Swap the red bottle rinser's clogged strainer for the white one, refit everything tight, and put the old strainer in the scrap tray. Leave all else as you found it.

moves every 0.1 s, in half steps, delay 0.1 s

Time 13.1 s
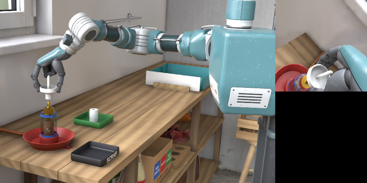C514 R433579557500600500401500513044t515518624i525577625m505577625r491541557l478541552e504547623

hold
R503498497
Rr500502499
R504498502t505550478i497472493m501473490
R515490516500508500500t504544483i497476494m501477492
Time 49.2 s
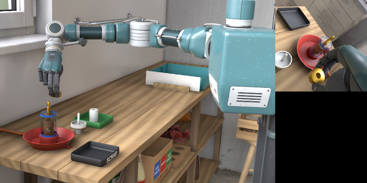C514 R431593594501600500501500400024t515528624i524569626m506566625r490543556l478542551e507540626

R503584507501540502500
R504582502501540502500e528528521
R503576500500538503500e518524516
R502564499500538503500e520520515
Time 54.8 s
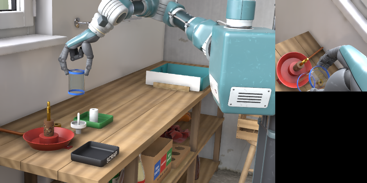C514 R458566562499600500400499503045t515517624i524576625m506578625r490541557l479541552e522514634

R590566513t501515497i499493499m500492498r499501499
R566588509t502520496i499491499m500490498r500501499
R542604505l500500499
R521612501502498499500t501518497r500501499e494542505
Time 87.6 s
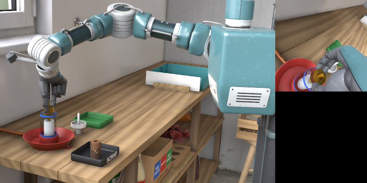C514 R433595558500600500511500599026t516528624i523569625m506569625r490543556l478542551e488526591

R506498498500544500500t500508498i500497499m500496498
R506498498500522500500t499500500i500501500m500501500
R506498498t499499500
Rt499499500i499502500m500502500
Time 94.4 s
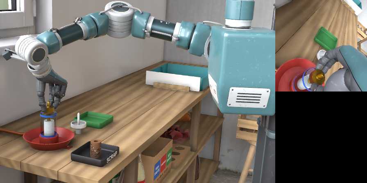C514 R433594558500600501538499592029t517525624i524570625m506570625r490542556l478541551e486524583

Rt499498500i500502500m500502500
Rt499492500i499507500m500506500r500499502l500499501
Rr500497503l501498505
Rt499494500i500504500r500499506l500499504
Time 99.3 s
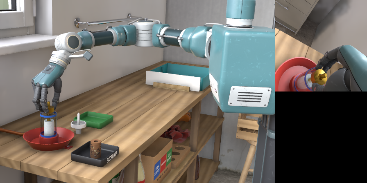C514 R433595558500600500441500419026t515527624i524567625m506569624r490541558l478541552e510539628

R502496499500576500500
R502496499500576500500t503522493i498490497r499501499e497464493
R502496499498578501500
R502494499498586501500
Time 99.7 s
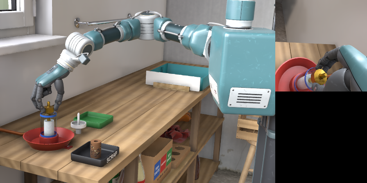C514 R433595558500600500408500462026t516527624i523568625m506569625r490542556l478542551e511532629

R500494497498592501500
R500494497498600501500e452490446
R500494497500608500500
R502494499501612502500e439494418
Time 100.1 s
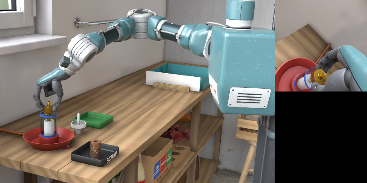C514 R433595558500600499404501528026t517527624i523568625m506569625r490542556l478542551e504530622

R502494499501612502500
R503494500500612500500e449510415
R504496499500612500500e457506414
R504496499500612500500e464478408
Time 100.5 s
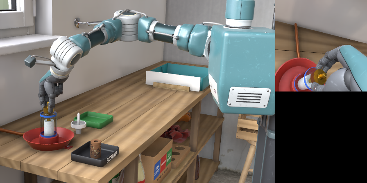C514 R433595558500600499455501589026t517527624i523568625m506569625r490542556l478542551e493531605

R504494499500610500500e471462403
R504494499500592500500t500522492r500501500e480468418
R504494499500570500500t499518494i499491497m500491497e488488443
R506494498500542500500t500507498i500496499m500497499
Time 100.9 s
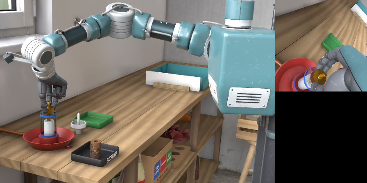C514 R433596558500600500525500597026t517527624i523568625m506569625r490542556l478542551e487525587

R506494498500518500500t500499500i500501500m500501500r500499500
hold
R504496499500500500500t500499500i499502500m500502500
Rt500499500i500502500m500503500
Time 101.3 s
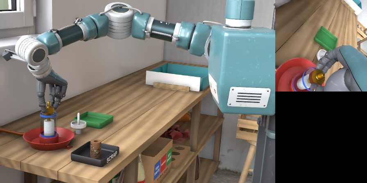C514 R433595558500600500538500593030t517525624i523570625m506570625r490542556l478542551e486525583

Rt500495500i500505500m500505500r500500501l500500501
Rt498492500i500506500m500506500r500500503l501498503
Ri500505500r500499504l500499503
Rt498496500r500499507l501498505
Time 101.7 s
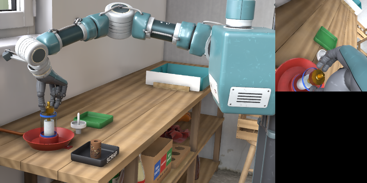C514 R433595558500600500538499593041t517519624i523575625m506575625r490541558l478541553e486525583

Rt499499500l500500503
R500498497500484500500r500500504l500500503
R500500497500460500500r500500502l500500502
R503498497500430500500r500500502e514472533
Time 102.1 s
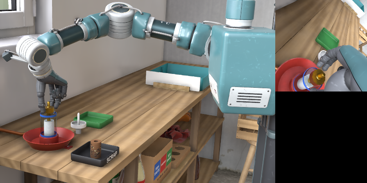C514 R433595558501600500530500595045t515516624i523577625m506577625r490540564l478540557e486525584

R504498499500406500500
R504498499501392502500l501500501
R502498499501388502500e535472572
R502498499502388499500
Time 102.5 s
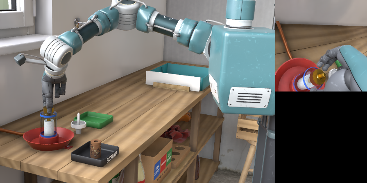C514 R433595558500600500463500593045t515516624i523577625m506577625r490540566l478540559e490519594

R503498497502390499500l500499501e545488582
R503500497502390499500
R503500497501388502500e554506583
R503500500501396502500
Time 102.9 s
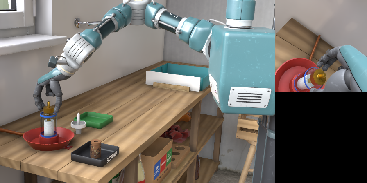C514 R433595558501600501407500537045t515516624i523577625m506577625r490540566l478539560e500516611

R501498502500406500500e542510556
R500498500499414498500e532500536
R499498498500424500500
R500500500500434500500
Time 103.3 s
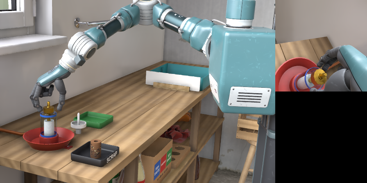C514 R434595558500600500405501470045t515516624i523577625m506577625r490540566l478539560e509517623

R500502500500438500500e508542522
R498500501500436500500e506570526
R500500500502432499500e497590518
R501502502502430499500e489594506
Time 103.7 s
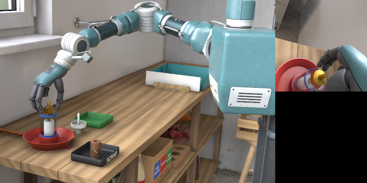C514 R433595558500600500428500430045t515516624i523577625m506577625r490540566l478539560e510524627

R502502499500422500500e478590489
R502502499500408500500e464580465
R503500497503396500500
R502500496503390500500
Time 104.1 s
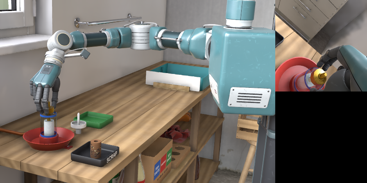C514 R433595558501600500481500402045t515516624i523577625m506577625r490540566l478539560e506542625

R502496496500394500500t500505500i500496500m500496500
R502498496502408499500t500510500i500490500m500491500
R503496497503430500500t500502500i500497500m500498500
R503496497503454500500t500509498i500496499m500497499r500500499l501501499
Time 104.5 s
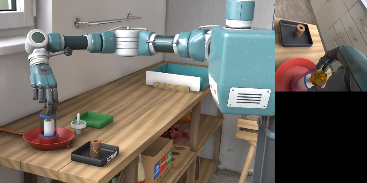C514 R433595558500600499550499413033t515522624i523571625m506571625r490540566l478539560e494546608

R502496499503478500500t501517496i500494498m500494498r500500497l501500497
R502498499503500500500t502527492i499488497m499488496l501500497e497492493
R502498496501522502500t502524493m499490497r500500497l501500497e511494520
R502498496501546502500t502523493i499490498m500490498r500500497l501500497
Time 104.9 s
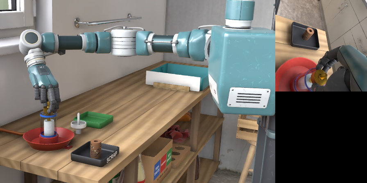C514 R433595558500600500559499419026t516527624i523567624m506568624r490540563l479539557e491545602

R503498497501570502500
R503498497500592503500r500500497l500500498e553498585
R502498499500606503500m499490497r500500497l500500498
R502498499498608501500
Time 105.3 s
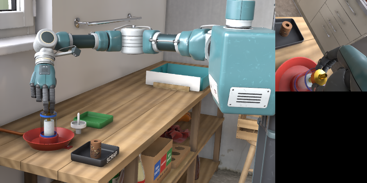C514 R433595558500600500508500400026t515526624i524567625m507568625r490540560l479539554e499545616

R502498499497604503500m499490496r500501497l500501498e553470560
R502498499497592503500
R502496499498582501500
R500496497498578501500
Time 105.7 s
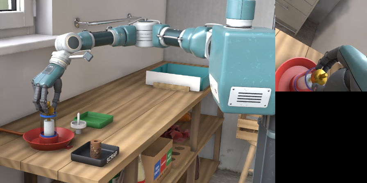C514 R433595558500600500442500419026t515527624i524567625m506569625r490541557l479540552e510540628

R502496499500576500500r499501499l500501499e503466500
R502496499500576500500e497460493
R500496497500578500500
R502494499498586501500r500502499l500501500
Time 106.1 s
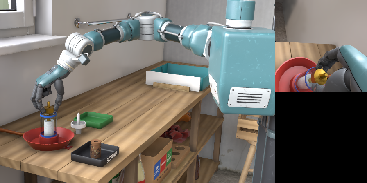C514 R433596558500600500408500461026t516527624i524567625m506569625r490542556l478541551e511533629

R502494499500592503500
R502496499500600503500e452490446
R500494497498608501500
R502494499500612500500
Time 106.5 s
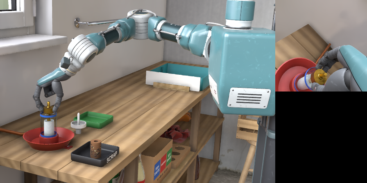C514 R433596558500600500404500528026t516527624i524568625m506569625r490543556l478542551e504531622

R502496499500614500500e441502411
R502494499500612500500
R504496499500612500500e457506414
R504496499500612500500e464480408
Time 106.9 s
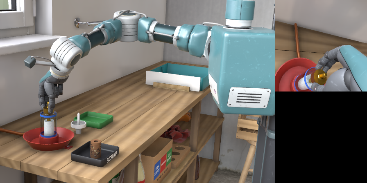C514 R433596558500600500455500589026t516527624i524567625m506569625r490543556l478542551e493531605

R504496499500610500500e472460404
R504494499500592500500e483464421
R504494499500568500500t501518495i498491498m500491497e488480440
R504494499500540500500t500507498i499497499m500497499
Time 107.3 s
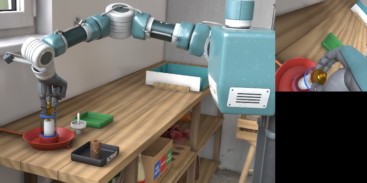C514 R433596558500600500525500597026t517527624i524568625m506569625r490543556l478542551e487526587

R506494498500518500500t500499500i500501500m500501500
R506494498500506500500t500499500m500501500
Rt500499500i500502500m500502500
R502500499t499499500i500502500m500503500
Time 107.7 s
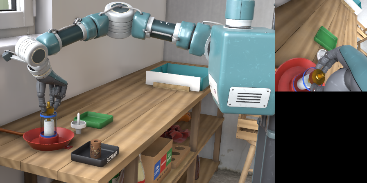C514 R433595558500600501538499592030t517524624i524569625m506570625r490543556l478542551e486525583

Rt499495500i500505500m500505500r500499501l500500501
Rt499491500i500507500m500506500r500498504l501498503
Rt499493500i500505500m500504500r500499503l501497504
Rr500498506l500499504
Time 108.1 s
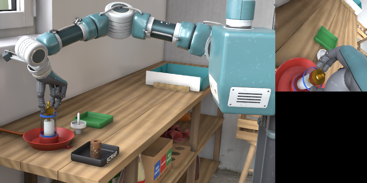C514 R433595558500600500538500593042t516518624i524575625m506576625r490542558l478541553e486525583

R503500497500492500500r500500504l500500502
R503500497500472500500t499500500r500500504l500500502
R504498499500448500500r500500502e512474524
R503498500500420500500r500500502l501500502
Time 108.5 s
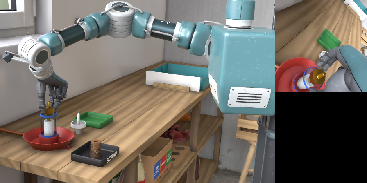C514 R433596558500600500525500597045t515516624i524577625m506576625r490541563l478540556e486524584

R502498499501402502500r500500502
R502498499501394502500r500500502l501500502
R503498497502394499500e535472569
R503500497502394499500r500499501
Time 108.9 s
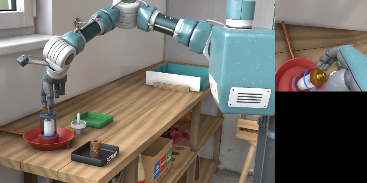C514 R433596558500600500456500590045t515516624i524577625m506576625r490541565l479540558e491518595

R502500499502394499500l500500501
R503500500500394500500e549502584
R501500502500396500500
R502500499501396502500e548512569
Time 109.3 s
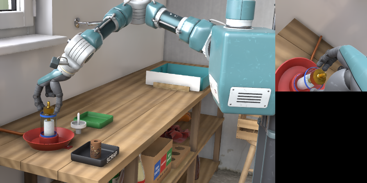C514 R434596558501600500406501533045t515516624i524577625m506576625r490540566l479539559e500515612

R500500500501402502500e543506553
R500500500500416500500
R500500500500430500500e519502521
R498498501500438500500e509520518
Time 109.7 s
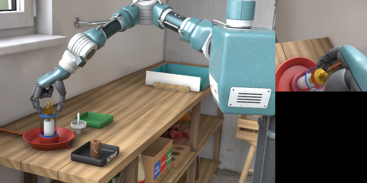C514 R434596558500600501405500468045t515516624i524577625m506576625r490540566l479539560e509516623

R497498500500438500500e509550527
R500502500500438500500e505578529
R500502500500436500500e497590518
R502502499502430499500e487596503
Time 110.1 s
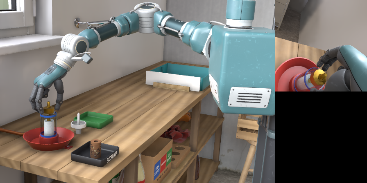C514 R433596558500600500429500430045t515516624i524577625m506576625r490540566l479539560e510525627

R502502499502418499500
R503502497502408499500
R502500496501400502500e449550443
R502500496501398502500t500504500i500497500m500497500
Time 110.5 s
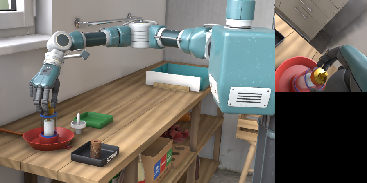C514 R433596558501600500482500402045t515516624i524577625m506576625r490540566l479539560e506540625

R503500497502408499500t500509500i500491500m500492500
R502498496502426499500t500512500i500488500m500489500
R503500497502450499500t500502500i500499500m500500501
R503502500503472500500t500506498i499500499m500499498r500500498l500500499
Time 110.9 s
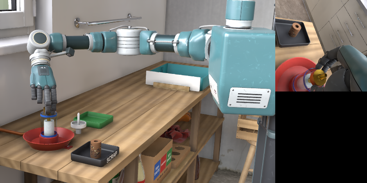C514 R433596557500600499541499409032t515522625i524568626m506571626r490540566l479539560e495546610

R503502500503496500500t500507498i499501499m500499498l500500498
R502502499501516502500t501512497i499495499m500493498r500500497
R502500499501542502500t501513498i500494500m500492499r500501498l501500498e524498540
R503502500501566502500t501514497i500493499m500491498r500501498
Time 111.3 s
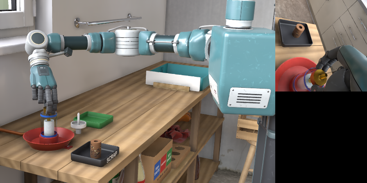C514 R433596557500600499540499408033t515523624i523569625m506573625r490540564l478540558e494546608

R501502502501588502500t501516497m500491498e552494574
R501502502501600502500
R501502502501598502500t502518496i499493498m499490497r500500499l500500499e553472563
R503502500500594503500
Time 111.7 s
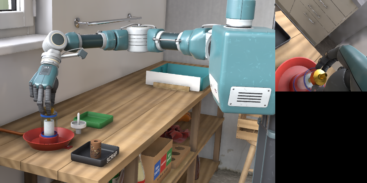C514 R433596558501600500478500402032t514523624i524569625m507573626r490541563l479540557e504544622

R503500500500586503500t503520495i498491498m499488496r500500499e535458534
R504500499500580503500
R504500499500576503500t503521494i498489498m500487496r500501499l500501499
R504500499498574501500t502522493e499464496
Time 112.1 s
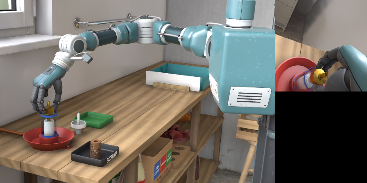C514 R433596558500600500426500433032t515524624i524570625m506573626r490541562l479540556e511536629

R504500499500572500500t503523493i498488497m500486495
R503498497500572500500t503524493r500500499
R505498496501582502500t503525492i498487496m500485494e475486472
R505498496501596502500t503526491i498486496m500484494l500500499
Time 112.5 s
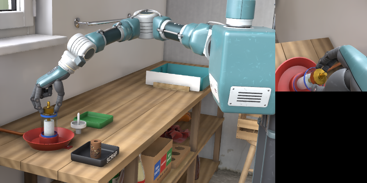C514 R433596558500600499402500480032t515524624i524570626m505573626r490541561l479541555e510531628

R505498496500606500500t503527491
R503498495500608500500t503528490i498485496m500483494r499500499e441494427
R502498496500608500500t503529490i498484496
R502498496500608500500t503531489i498484495m500482493
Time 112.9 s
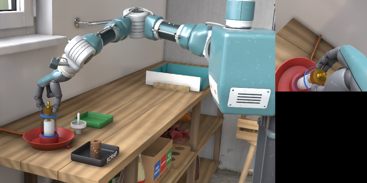C514 R433596558500600499415500552032t515524624i524570626m505573626r490541560l478541554e500529617

R505498496500600500500e453510420
R505498496502592499500t503533488i498483495m500482493r500501499l501500499
R503498495502584499500t503534487m500481493e469500430
R503500495500576500500t504535486i498482494e476480432
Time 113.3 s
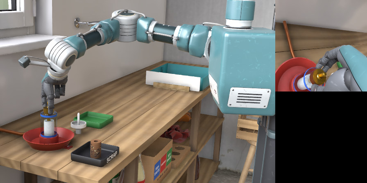C514 R433596558500600500469500595032t515524625i524570626m505572626r490542559l478541554e491531601

R502498496500568500500t504536485m500480492e483470437
R502498496500560500500e488474443
R502498496500554500500t504538484i497480494m500479492r500500499e490486452
R503498497500548500500
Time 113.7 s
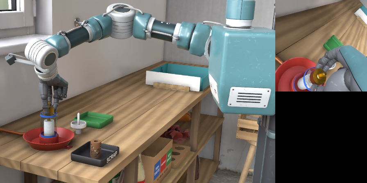C514 R433596558500600501517499599031t515524624i524570626m505572626r490542559l479541553e487526588

R503498497498532501500t504539483i497479493m500478491l500500499
R502498499498514501500t504540482r500501499
Rt504541481i497478492m500477490
hold
